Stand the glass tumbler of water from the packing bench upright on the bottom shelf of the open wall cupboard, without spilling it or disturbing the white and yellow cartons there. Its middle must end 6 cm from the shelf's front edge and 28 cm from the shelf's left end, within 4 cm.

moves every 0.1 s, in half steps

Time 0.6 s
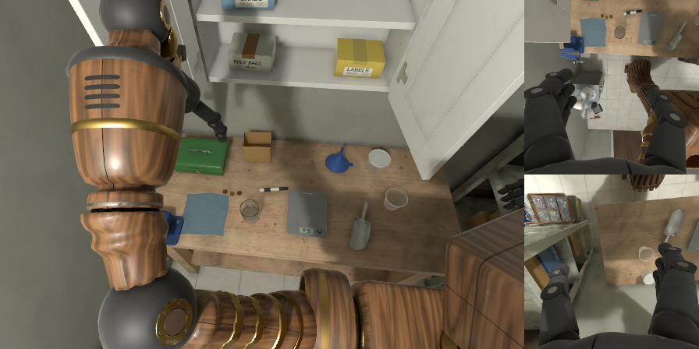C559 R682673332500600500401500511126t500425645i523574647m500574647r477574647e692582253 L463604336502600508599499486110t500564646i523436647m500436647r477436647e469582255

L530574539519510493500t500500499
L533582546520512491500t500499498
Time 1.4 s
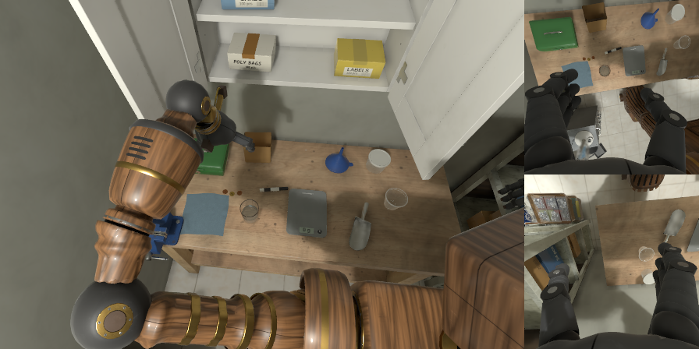C559 R682673332500600500401500511126t500425645i523574647m500574647r477574647e692582253 L478643359520592533594491467096t500556646i523443647m500443647r477443647e447605257

L529590555519512489500
L530590554520512491500
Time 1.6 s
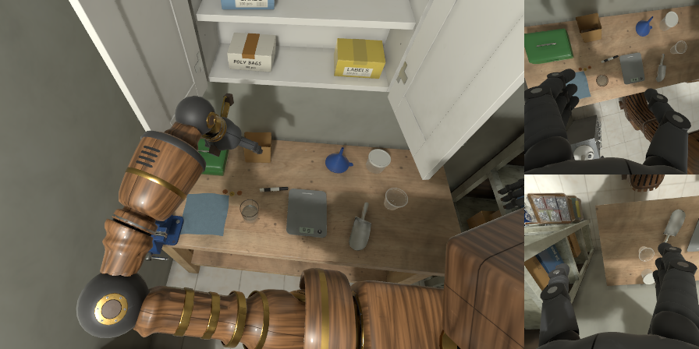C559 R682673332500600500401500511126t500425645i523574647m500574647r477574647e692582253 L481653365526588539592490462103t500561645i523440647m500440647r477440647e441615262

L530588554520512491500
L531588556519512489500t500501500
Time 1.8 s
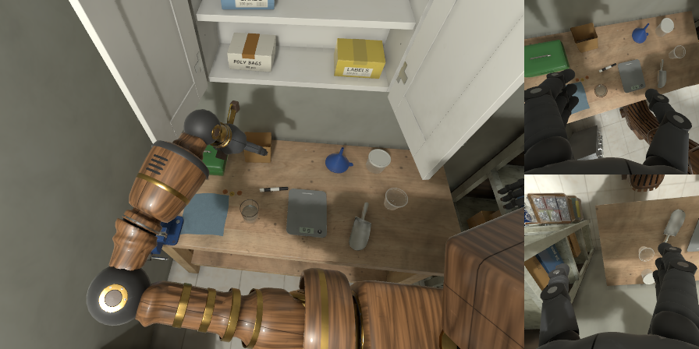C559 R682673332500600500401500511126t500425645i523574647m500574647r477574647e692582253 L485663372531584544590489457104t500562645i523440647m500440647r477440647e437626266

L530590554519510489500
L529590552522508490500
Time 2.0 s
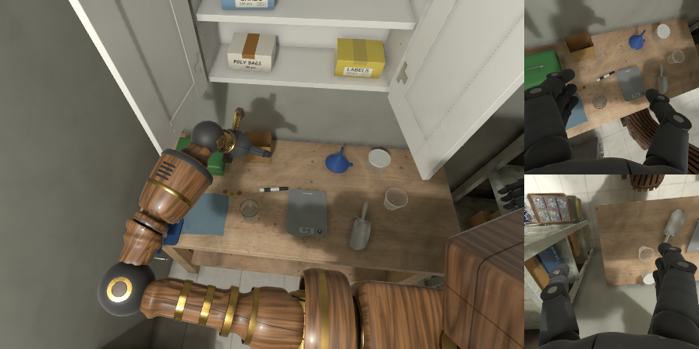C559 R682673332500600500401500511126t500425645i523574647m500574647r477574647e692582253 L488673377536580548587489453105t500562645i523440647m500440647r477440647e435637270

L529590551522508490500
L527586547522508490500
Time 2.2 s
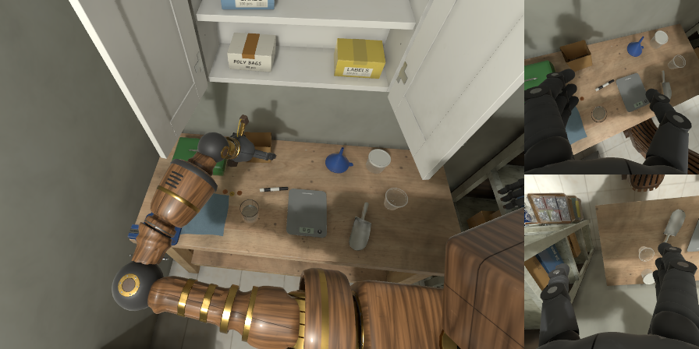C559 R682673332500600500401500511126t500425645i523574647m500574647r477574647e692582253 L491682383541574553585489449105t500562645i523440647m500440647r477440647e433650274

L523582540523506491500e500550504
L522580532524506491500
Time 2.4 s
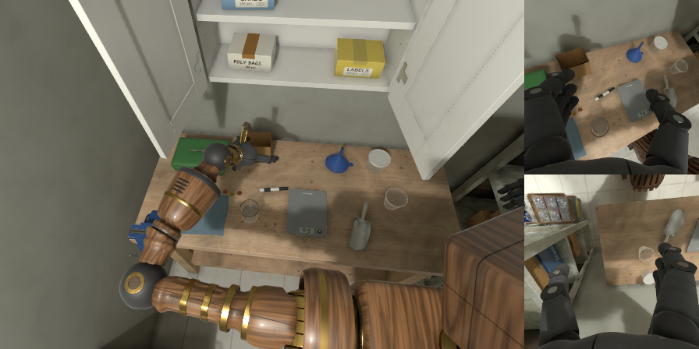C559 R682673332500600500401500511126t500425645i523574647m500574647r477574647e692582253 L494691387545567559584491446105t500562645i523440647m500440647r477440647e434658275

L521582525526504490500
L520586524528502489500
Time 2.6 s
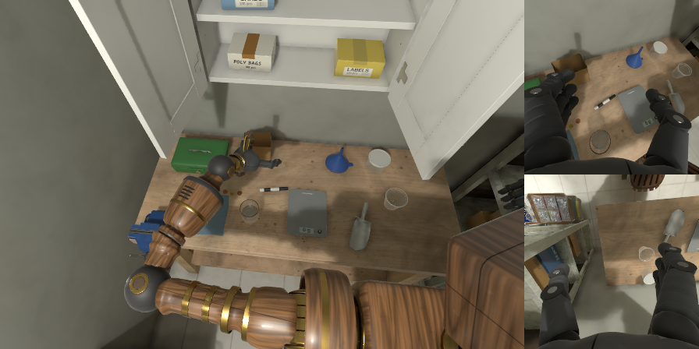C559 R682673332500600500401500511126t500425645i523574647m500574647r477574647e692582253 L497700390549559564582493444105t500562645i523440647m500440647r477440647e434663274

L517586516530500488500
L512588507533498486500
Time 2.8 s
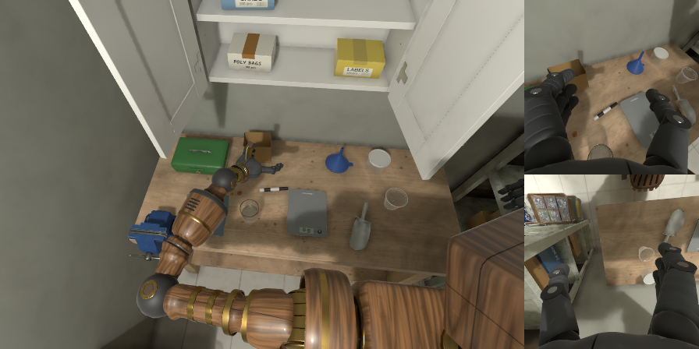C559 R682673332500600500401500511126t500425645i523574647m500574647r477574647e692582253 L499710392552548570582495443105t500562645i523440647m500440647r477440647e436676272

L509584491535496490500
L506574475533492491500
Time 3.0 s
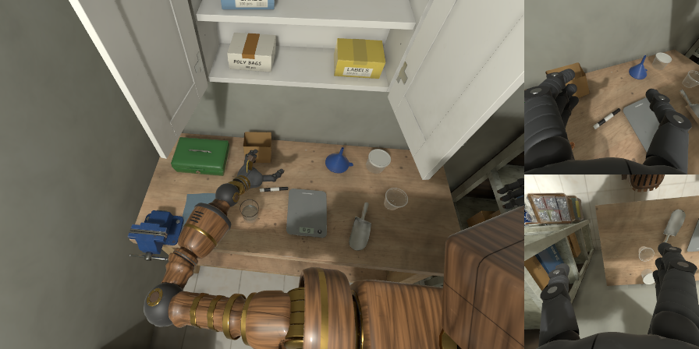C559 R682673332500600500401500511126t500425645i523574647m500574647r477574647e692582253 L499718391552536577583500444105t500562645i523440647m500440647r477440647e438684268

L500564458531486492500
L494556445529482495500
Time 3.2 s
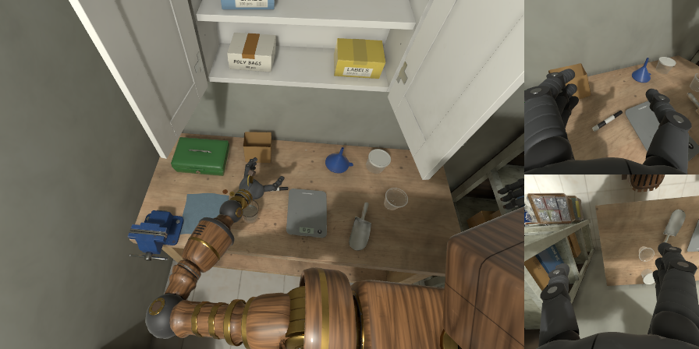C559 R682673332500600500401500511126t500425645i523574647m500574647r477574647e692582253 L499725386548526584586503450105t500562645i523440647m500440647r477440647e438688262

L490544438525478497500e496494451
L487534435521476499500
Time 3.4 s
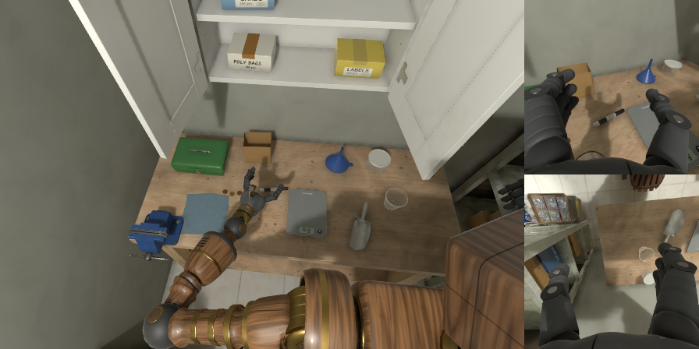C559 R682673332500600500401500511126t500425645i523574647m500574647r477574647e692582253 L498730379541518590590507458105t500562645i523440647m500440647r477440647e438688257

L483532433516474501500
L484532424514470502500
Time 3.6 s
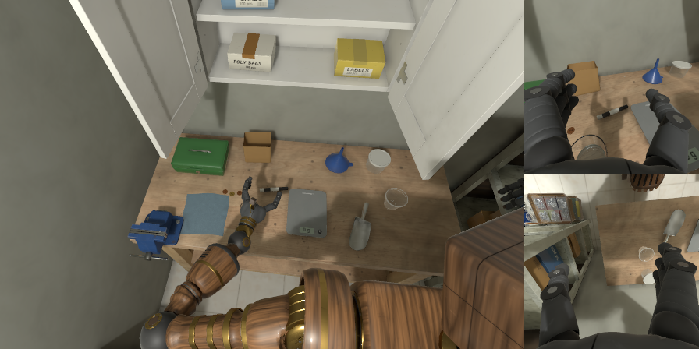C559 R682673332500600500401500511126t500425645i523574647m500574647r477574647e692582253 L496733371531513594594510468105t500562645i523440647m500440647r477440647e438687252

L483534417512466501500
L480538416506464499500
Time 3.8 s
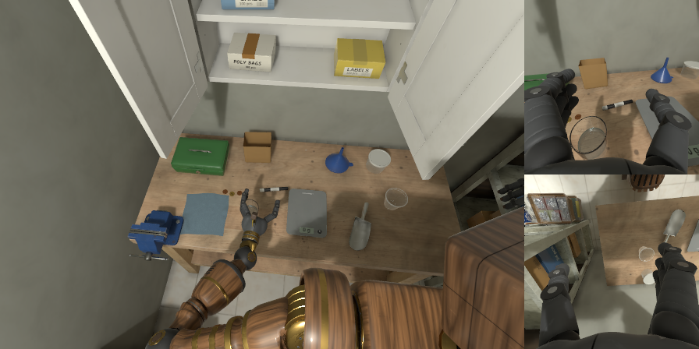C559 R682673332500600500401500511126t500425645i523574647m500574647r477574647e692582253 L493737362518509598598511481105t500562645i523440647m500440647r477440647e441691243

L481546423503464496500
L482554435500466496500
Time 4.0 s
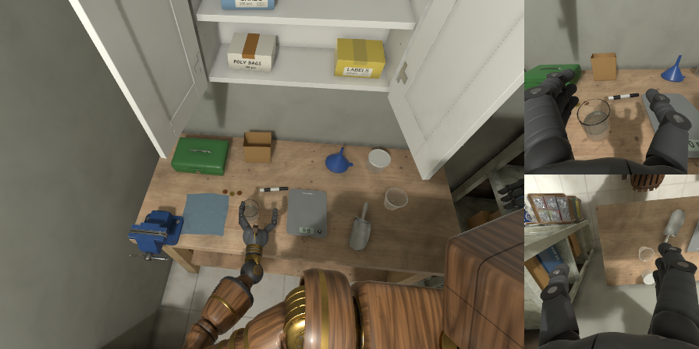C559 R682673332500600500401500511126t500425645i523574647m500574647r477574647e692582253 L491742354504509600599510495105t500562645i523440647m500440647r477440647e448699231

L484560448497468495500
L486566460496472491500
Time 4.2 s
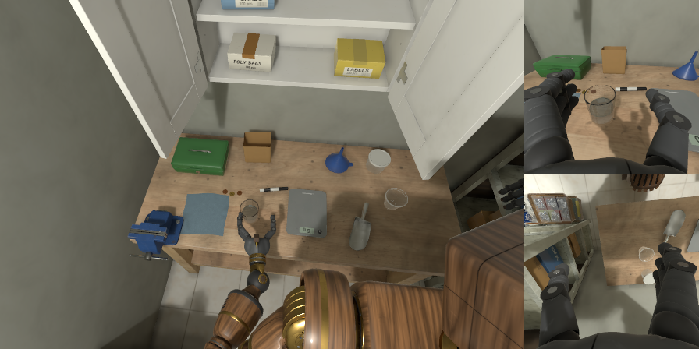C559 R682673332500600500401500511126t500425645i523574647m500574647r477574647e692582253 L489749348493510599600508507105t500562645i523440647m500440647r477440647e459708221

L489568472497474488500
L494560483497478490500
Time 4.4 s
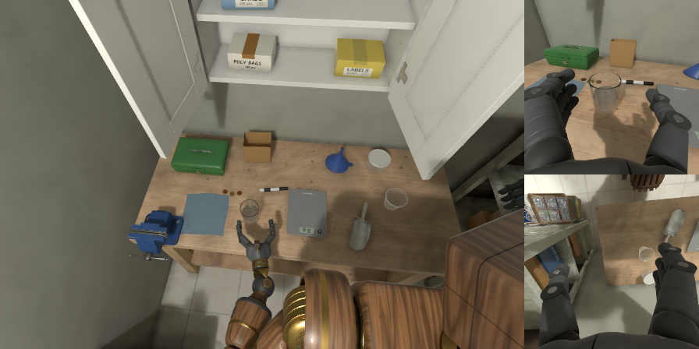C559 R682673332500600500401500511126t500425645i523574647m500574647r477574647e692582253 L488757346484511598599503516105t500562645i523440647m500440647r477440647e470715215

L497550488497484493500
L497536493497488495500
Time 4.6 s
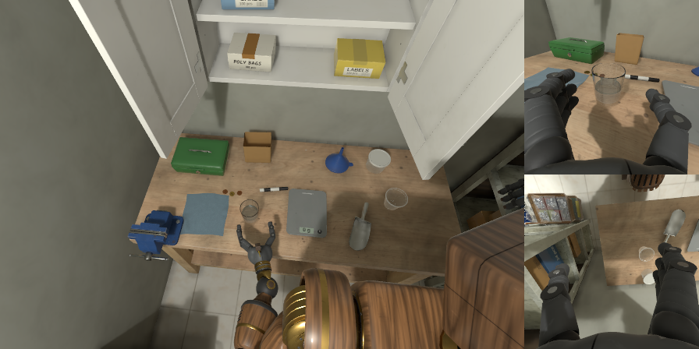C559 R682673332500600500401500511126t500425645i523574647m500574647r477574647e692582253 L487762345479513597598501521105t500562645i523440647m500440647r477440647e478719213

L497524495497492495500
L498512496
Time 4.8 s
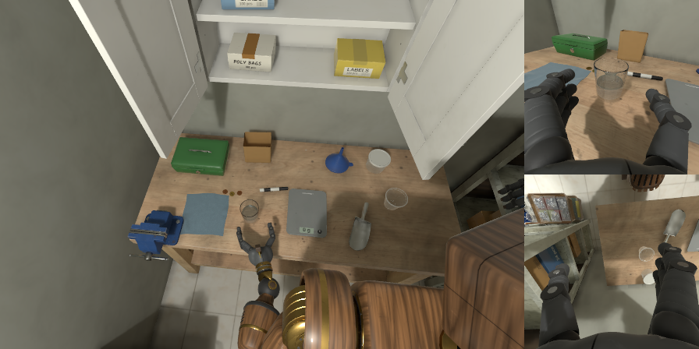C559 R682673332500600500401500511126t500425645i523574647m500574647r477574647e692582253 L487764344476514596597500524105t500562645i523440647m500440647r477440647e481721212

hold
hold
L501500502t500498500i500501500m500501500r500501500
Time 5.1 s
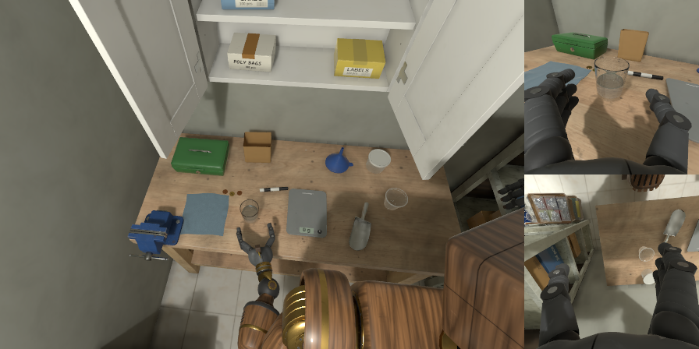C559 R682673332500600500401500511126t500425645i523574647m500574647r477574647e692582253 L487764344476514596597500524105t500562645i523440647m500440647r477440647e481721212

L498504510t500497500
L493508519t500491502i500504501m500504501r500504501
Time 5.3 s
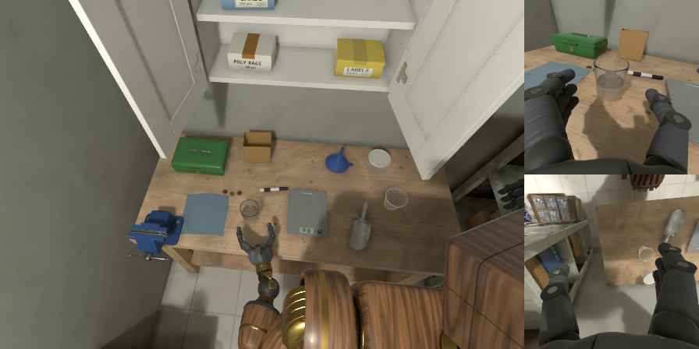C559 R682673332500600500401500511126t500425645i523574647m500574647r477574647e692582253 L487765345476514596597500524103t500561645i523440647m500440647r477440647e481722213

L490514531t500497500i500502500m500502500r500502500
L487518542t500491501i500505501m500505501r500505501
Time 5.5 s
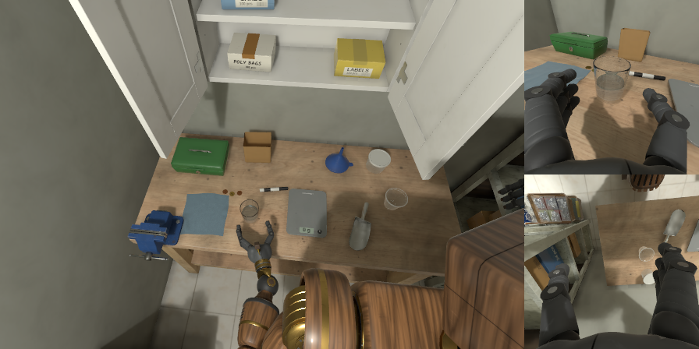C559 R682673332500600500401500511126t500425645i523574647m500574647r477574647e692582253 L486766348477514596597500524097t500557646i523442647m500442647r477442647e481724216

L485518552t500502499i500500499m500500499r500500499
L482518555t500498500i500502500m500502500r500502500
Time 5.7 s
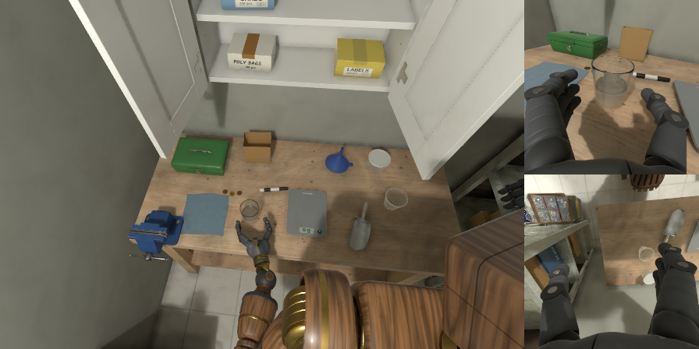C559 R682673332500600500401500511126t500425645i523574647m500574647r477574647e692582253 L484768354477514596597500524093t500555646i523444647m500444647r477444647e482727220

L485514552t500504499i500499499m500499499r500499499
L487508546t500499500i500504500m500504500r500504500
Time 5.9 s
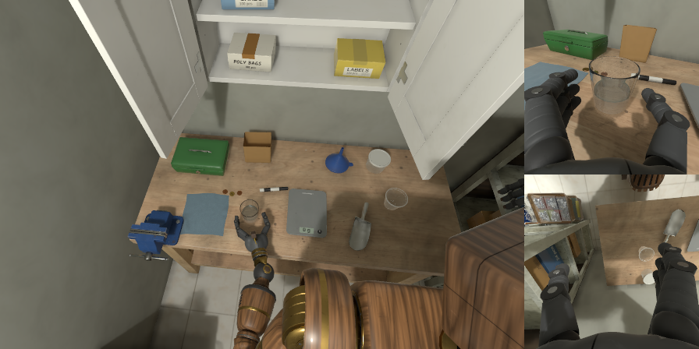C559 R682673332500600500401500511126t500425645i523574647m500574647r477574647e692582253 L482770360477514596597500524094t500556645i523444647m500444647r477444647e482729226

L489506538t500491500i500512500m500512500r500512500
L490504531t500489500i500512500m500512500r500512500
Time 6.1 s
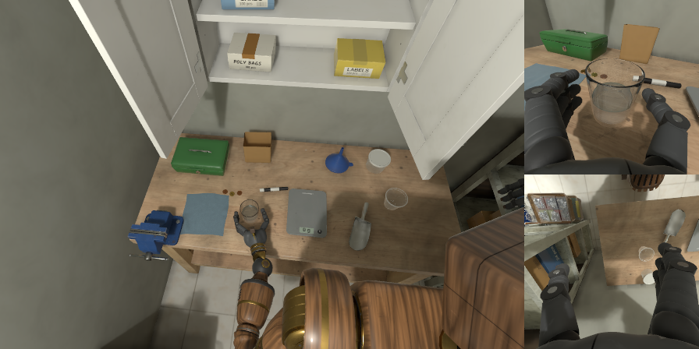C559 R682673332500600500401500511126t500425645i523574647m500574647r477574647e692582253 L481771364477514596597500524089t500555645i523448647m500448647r477448647e482731230

L493500523t500490500i500512500m500512500r500512500
L495500518i500512500m500512500r500512500
